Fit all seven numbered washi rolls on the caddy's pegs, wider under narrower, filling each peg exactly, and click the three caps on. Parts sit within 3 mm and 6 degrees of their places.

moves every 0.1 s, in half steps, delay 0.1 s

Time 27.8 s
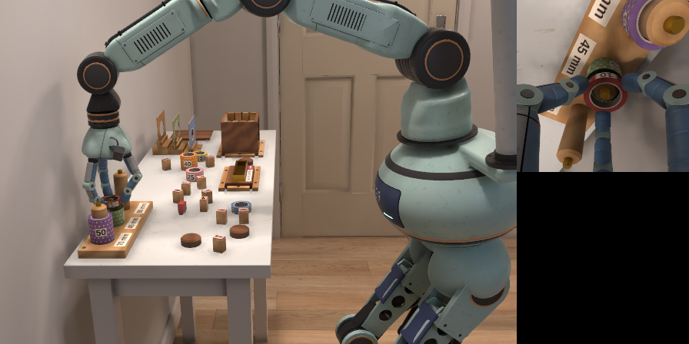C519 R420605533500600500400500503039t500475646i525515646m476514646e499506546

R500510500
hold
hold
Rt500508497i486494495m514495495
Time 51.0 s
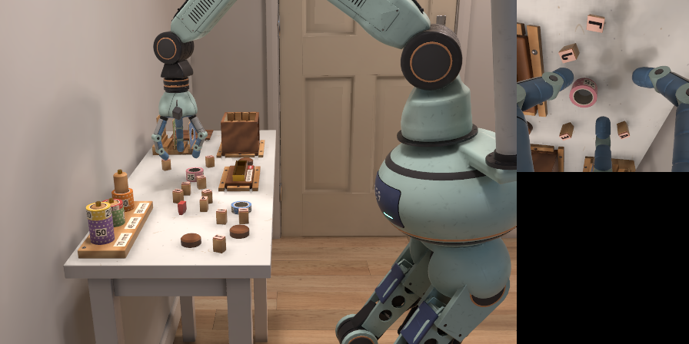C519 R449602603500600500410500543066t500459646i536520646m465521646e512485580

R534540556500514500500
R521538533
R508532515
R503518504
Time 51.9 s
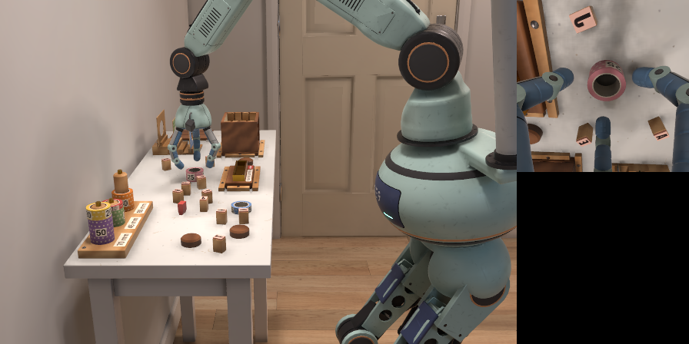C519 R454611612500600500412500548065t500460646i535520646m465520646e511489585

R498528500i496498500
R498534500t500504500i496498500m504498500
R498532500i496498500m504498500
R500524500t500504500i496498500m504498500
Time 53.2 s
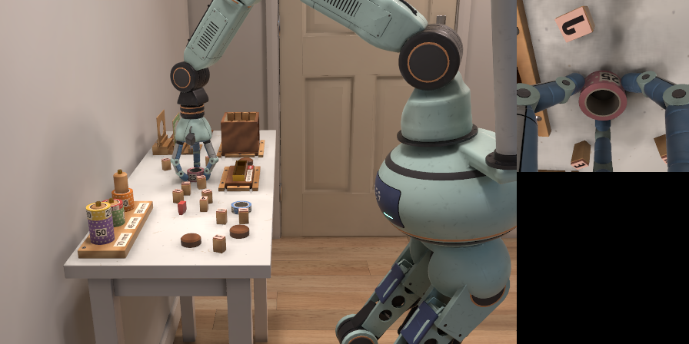C519 R454619612500600500412500548040t500472646i524514646m477514646e508493586

R500450498t500518492i476487488m523487488
R497434492
R481434466500494500500t500517493m522486488
R465444438500488500500
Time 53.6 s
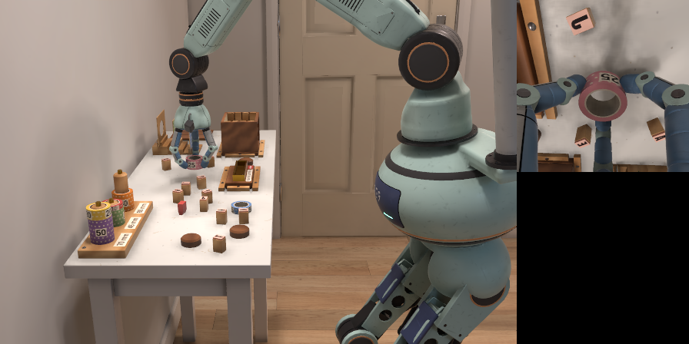C519 R454609611500600500412500548038t500473645i523514646m478514646e512488584

R455456421500482498500
R450466414500478498500
R449470410500478500500
R449470410500478500500
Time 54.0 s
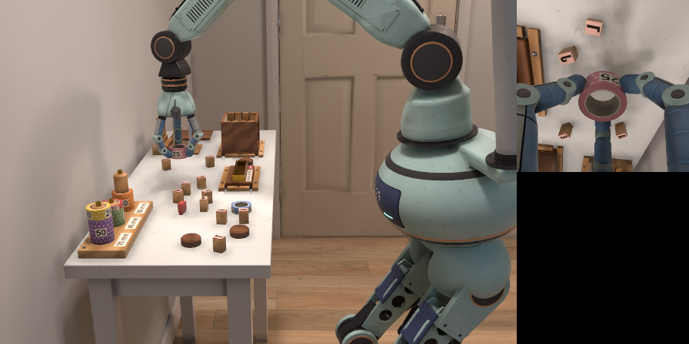C519 R443598593500600500406500535038t500473646i523514646m477513646e511485573

R449472412500478500500
R449474412498478500500
R449472408498478500500
R449476410500478500500
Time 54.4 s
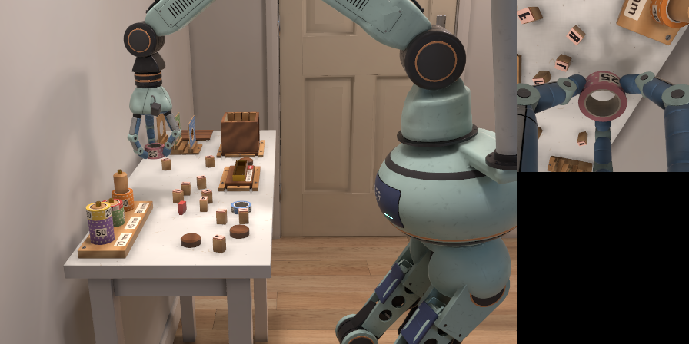C519 R432592573500600500402500519038t500473646i523514646m477513646e508488564

R452486418500480500500
R460496431498484500500
R471502448498490500500
R481504464500494502500
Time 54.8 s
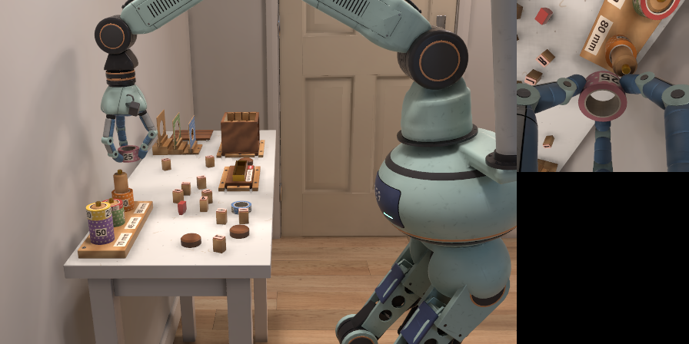C519 R423589556501600500400501505038t500473646i523514646m477513646e503495557

R489504481500498502500
hold
R500500500498500500500
hold
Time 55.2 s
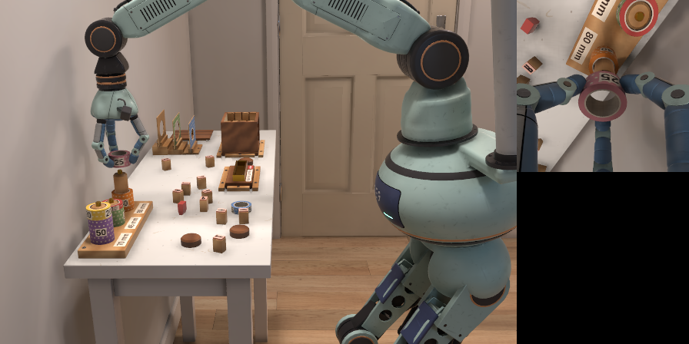C519 R421590553500600500400500504038t500473646i523514646m477513646e502496556

hold
R496514503
R494528503
R496530501
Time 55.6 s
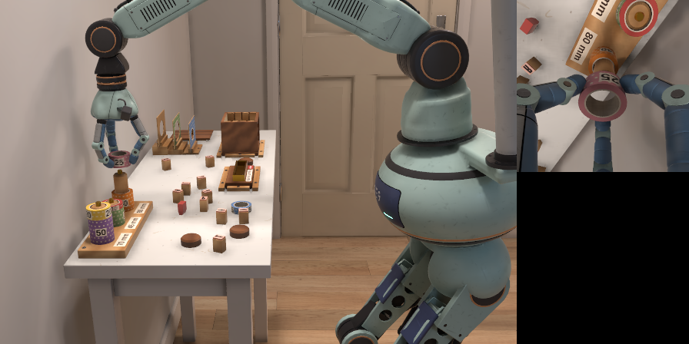C519 R421592553500600500400500504038t500473646i523514646m477513646e501498556

R498526500
R500528500
R500534500
R500538500
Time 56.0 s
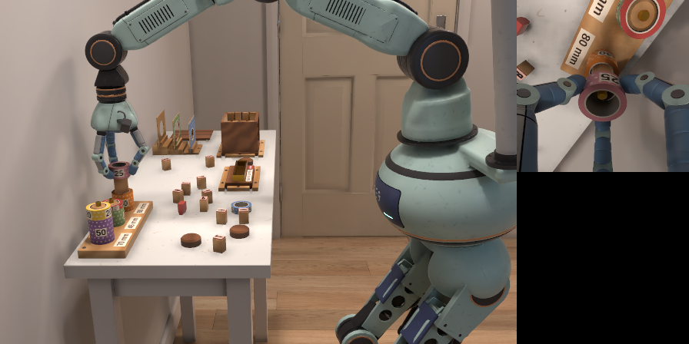C519 R420598553500600500400500504038t500473646i523514646m477513646e500502556

R500534500
R500526500
R500516500
hold
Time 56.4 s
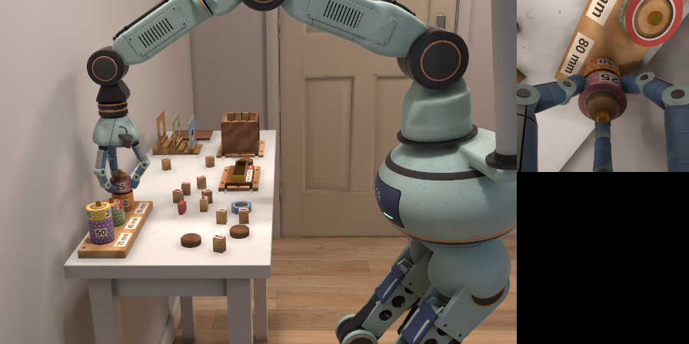C519 R420605553500600500400500504038t500473646i523514646m477513646e498505556

hold
Rt500513495i482490492m517490492
Rt500504499i494497498m506497498
Rt500499500i501500500m499500500
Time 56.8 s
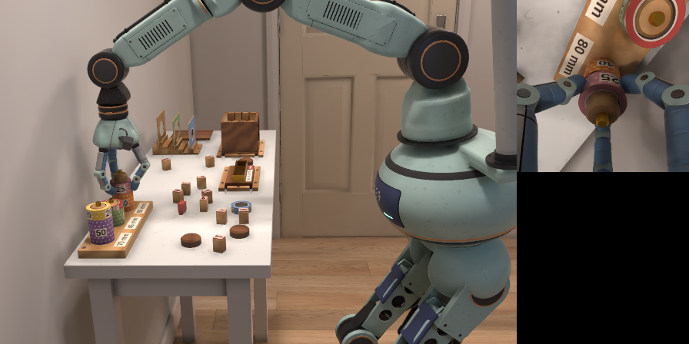C519 R420605553500600500400500504038t500473646i523514646m477513646e498505556

Rt500497500i503501500m498501500
Rt500495500i504502500m496502500
Rt500487500i511506500m488507500
Rt500489500
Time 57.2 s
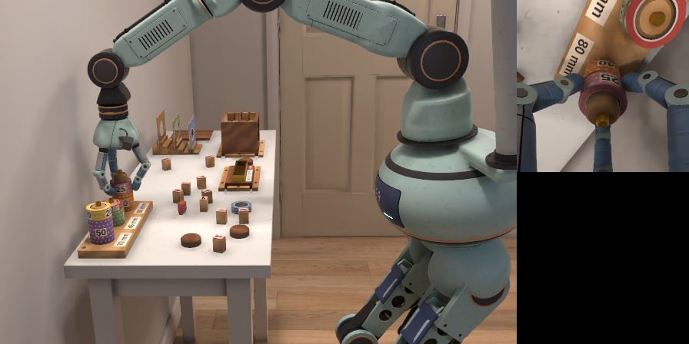C519 R420606553500600500400500504046t500468646i527516646m474515646e498505556

Rt500493500m492504500
hold
Rt500500501
R500496500
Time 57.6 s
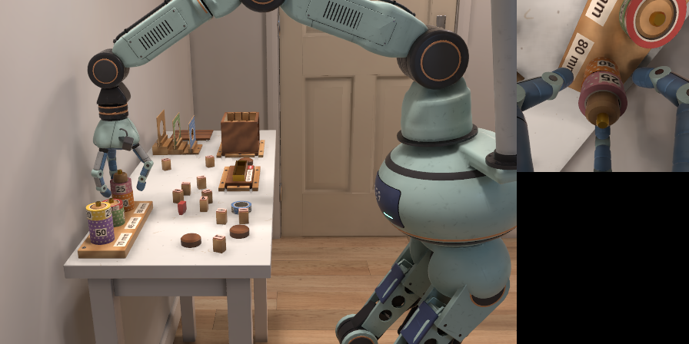C519 R420606553500600500400500504067t500459646i536521646m464520646e498505556

R500480500
R500458500
R508436501i500500501
R524426501
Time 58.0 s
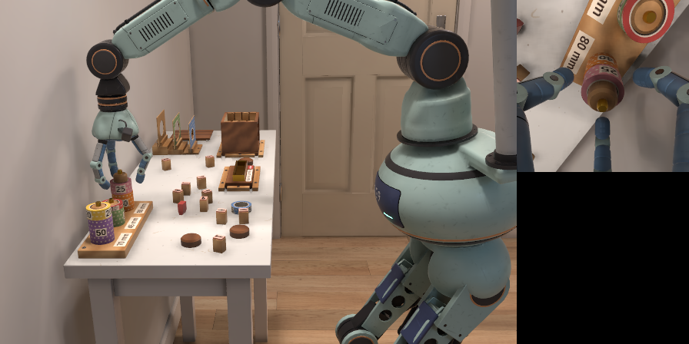C519 R421597553500600500400500504067t500459647i536521646m464520646e501499556

R559446502500504500500
R592478506500508500500
R606502506500510498500
R606516506500510498500
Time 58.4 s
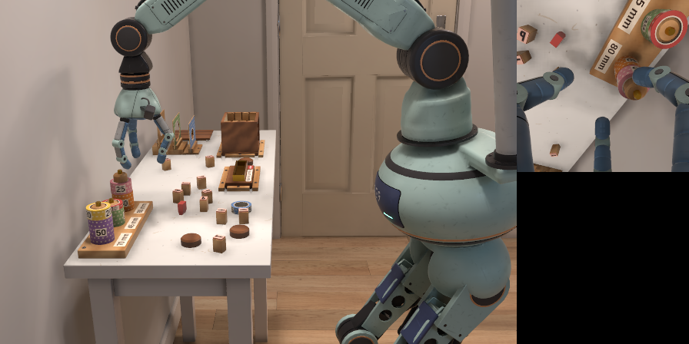C519 R438591554499600500400499509067t500459647i536521647m464520646e512482557

R606526506500510498500
R602530504500510498500
R602534504500510498500
R604536506500512498500
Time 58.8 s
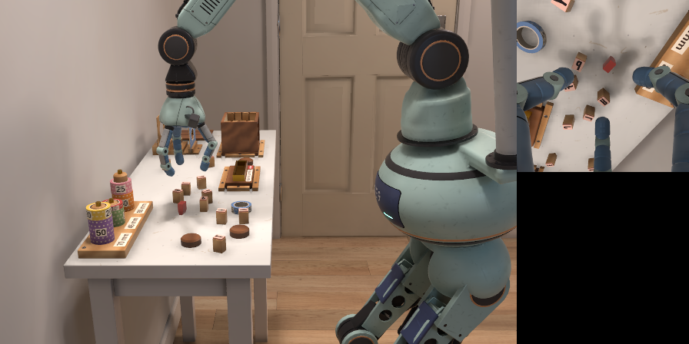C519 R458596555499600500401499515067t500459647i536521647m464520646e520474557

R604534506500512498500
R600536504500510500500
R581544503502506500500
R557550502502504498500
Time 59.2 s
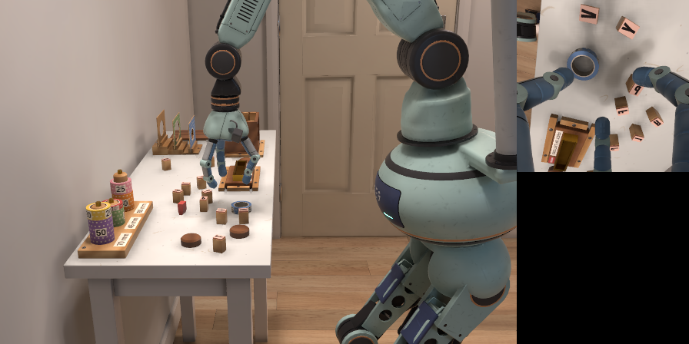C519 R480604556499600500403499523067t500459647i536521647m464520646e526468557

R529546502
R510536501
R504522499
R500506500
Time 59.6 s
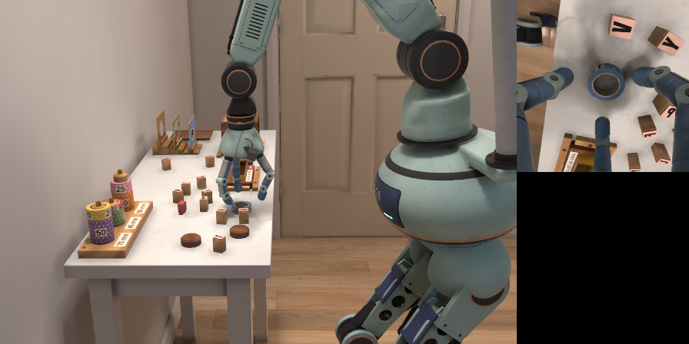C519 R486614557500600501403500524067t500459647i536521647m464520646e522472557

hold
hold
R498516500t500505500i495497500m504498501
R498532500
R498530500t500505500i495497500m504498501
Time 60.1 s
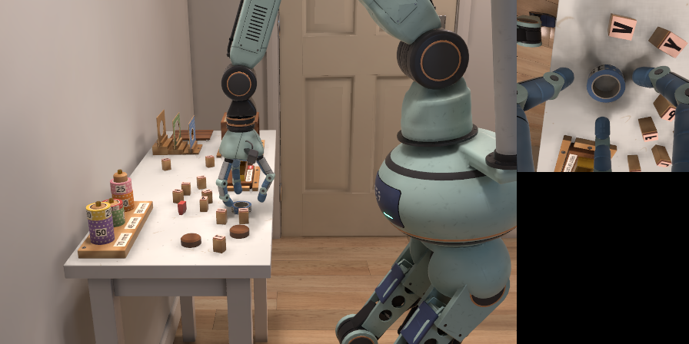C519 R486616557500600501403500524062t500462647i534520647m465520647e519474557

R498520500t500506500i495497500m505498500
Rt500506500i495497500m505497500
Rt500506500i495497500m506497500
R500500500t500506500i495497500m505497500
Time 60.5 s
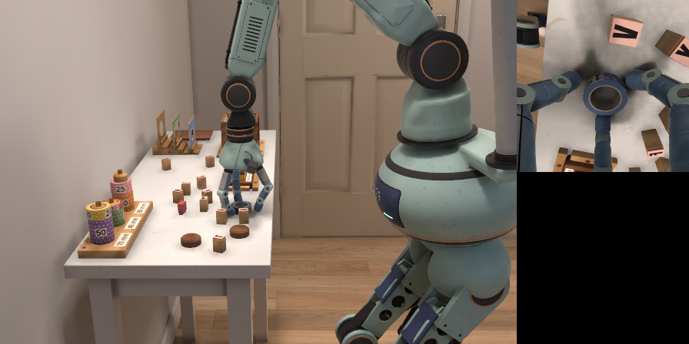C519 R485620557500600501403500524049t500469647i528516647m471517647e517476557

Rt500506500i495497500m505497500
Rt500506500i499499500m502499500
Rt500502499i497499499m503499499
Rt500508497i488493495m513493495
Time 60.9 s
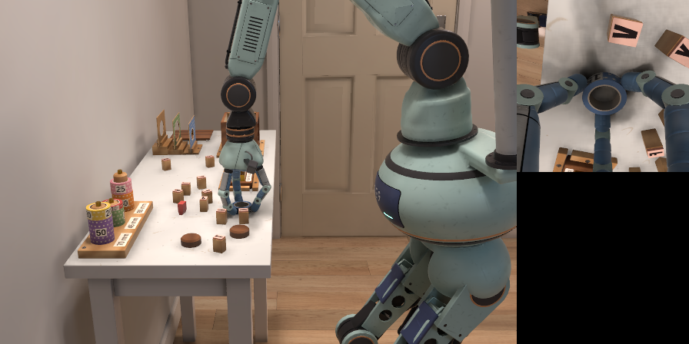C519 R485620557500600501403500524042t500474647i526515648m473515648e517476557

R500500500t500515493i478488489m522487489
R500488500t500519491i473485486m527484486
R500472500m526485486
R500452500i474487487
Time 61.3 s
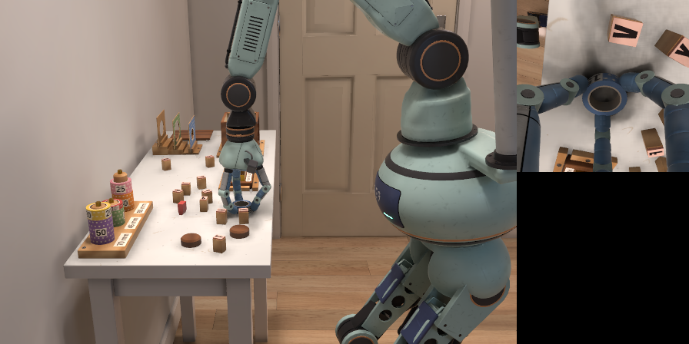C519 R485618557500600501403500524038t500476646i524513646m475514647e519474557

R492438501
R465434499500498500500i475488487
R435440497500494500500
R415454496500492498500
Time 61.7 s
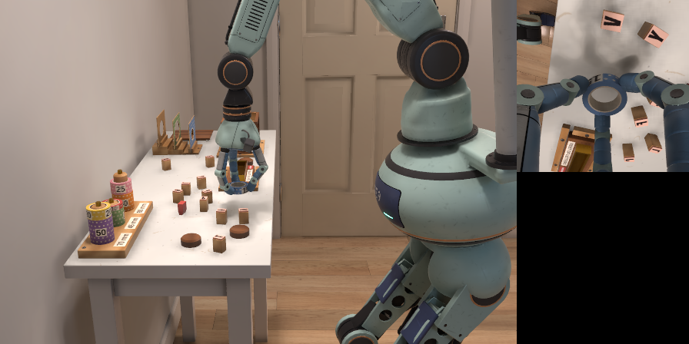C519 R482607557500600500403499524038t500476646i524513646m475514647e526469557

R404466495500492498500
R400470494500490500500
R400470494500490502500
R400470494500490502500
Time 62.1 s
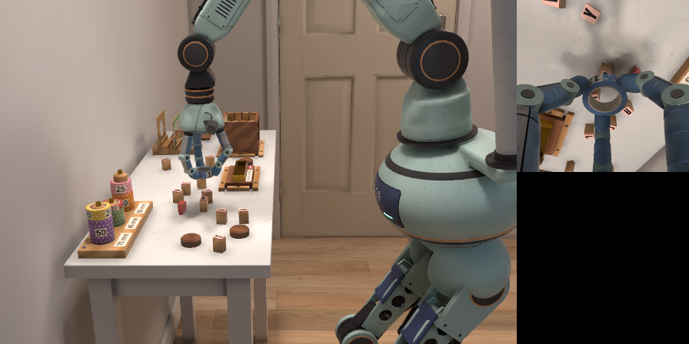C519 R462598556501600500402501517038t500476646i524513646m475514647e522472557

R402472495500490500500
R398472494500490500500
R402478495498490502500
R410488494498490502500i474489487m527486486
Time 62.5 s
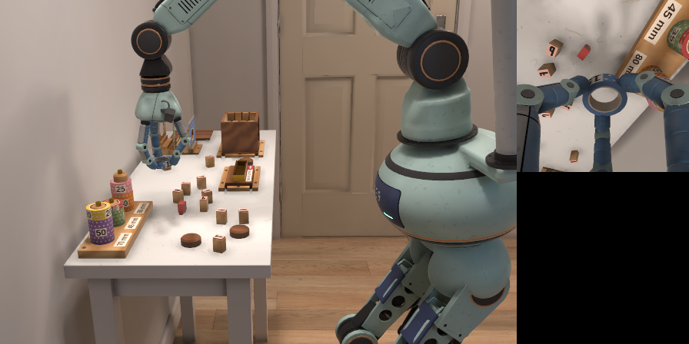C519 R438590554501600500400501509038t500476646i524513646m475514647e510484557

R423496497500492502500
R441502496
R461506497
R480504499
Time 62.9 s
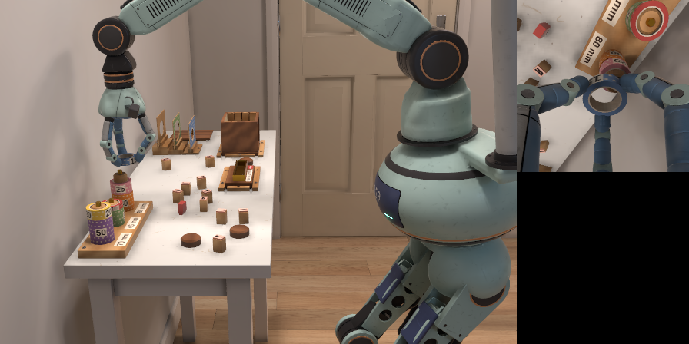C519 R423590553501600500400501504038t500476646i524513646m475514647e503496556

hold
hold
hold
R500516498t500516493i476490489m525488488
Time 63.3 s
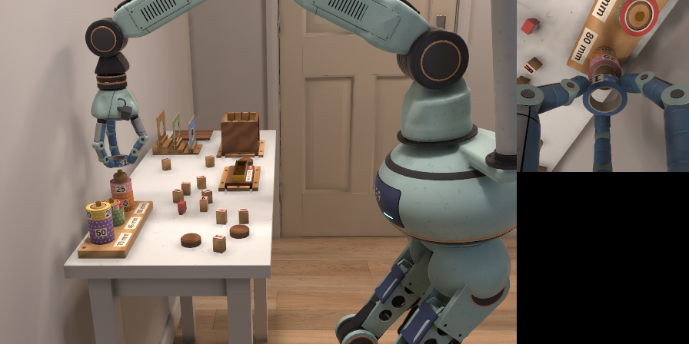C519 R421590553500600500400500504038t500476646i524513646m475514647e502496556

R500530498t500515494m524488489
R500530498t500514494i478491490m523489489
R500524500m523489490
R500520500t500513495i479492491m522489490
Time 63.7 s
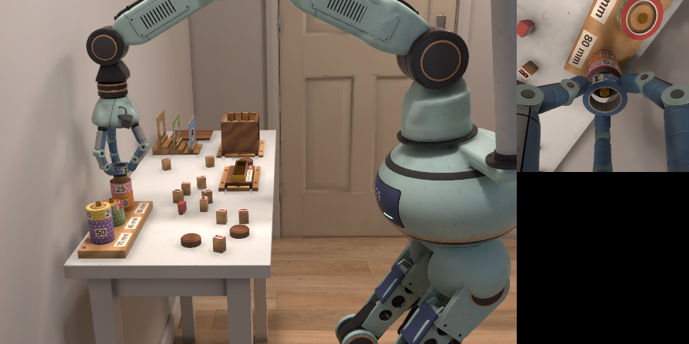C519 R421595553500600500400500504038t500476646i524514646m474514647e501499556

R500518500
R500514500m522490490
R500512500
hold
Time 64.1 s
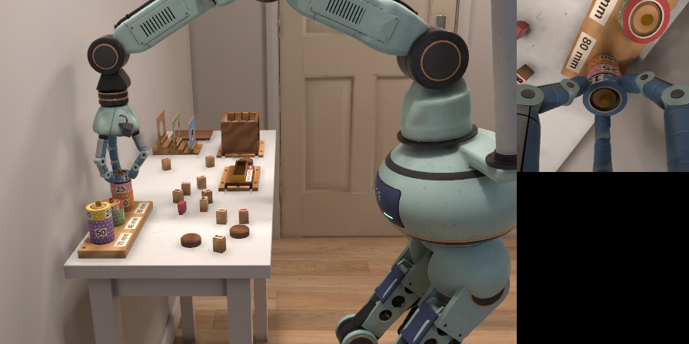C519 R421599553500600500400500504038t500476646i524514646m474514647e500500556

hold
Rt500510496i484494494m516493493
Rt500503499i494498499m506497499
Rt500499500i501500500m499500500
Rt500497500i503501500m498501500
Rt500495500i504502500m496502500
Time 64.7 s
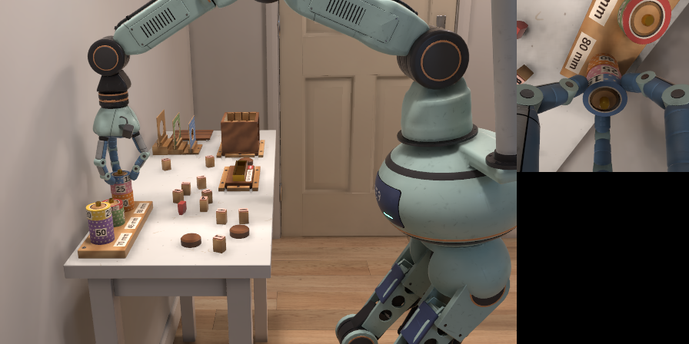C519 R421599553500600500400500504042t500474646i526514647m472515647e500500556

Rt500491500i505504500m495503500
Ri503503500m497502500
Ri502501500m500501500
R500498500
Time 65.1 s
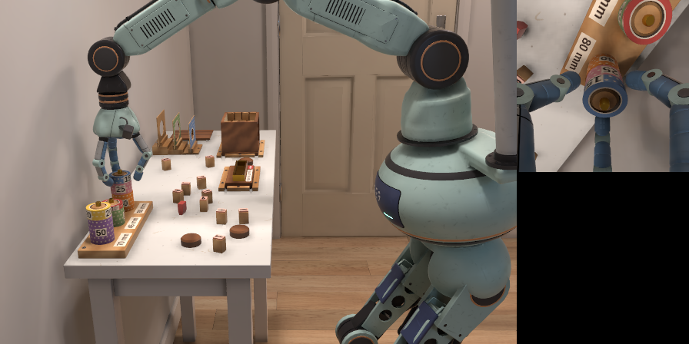C519 R421599553500600500400500504054t500465646i530518647m469518647e500501556

R502480502
R505460505
R517454522
R532460542
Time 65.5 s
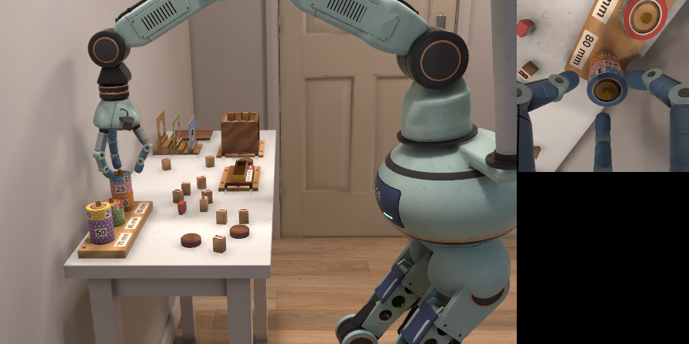C519 R423593555500600500400500504054t500465646i530517647m470518647e503496557

R548476566500504500500
R560492581500506498500
R564502586500506498500
R566506586500506500500
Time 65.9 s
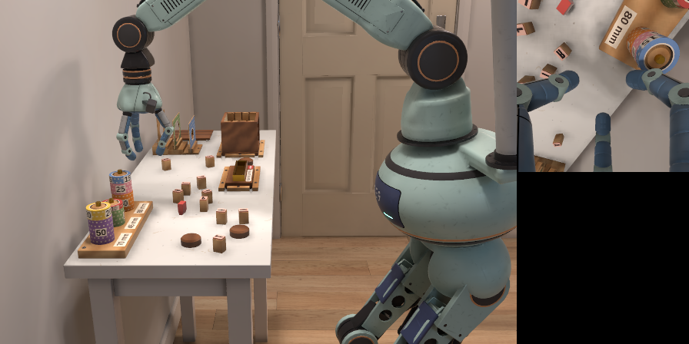C519 R435590571500600500400500508054t500465646i530517647m470518647e510485564

R567506588500506500500
R567506588502506498500
R567506588502508498500
R564508586
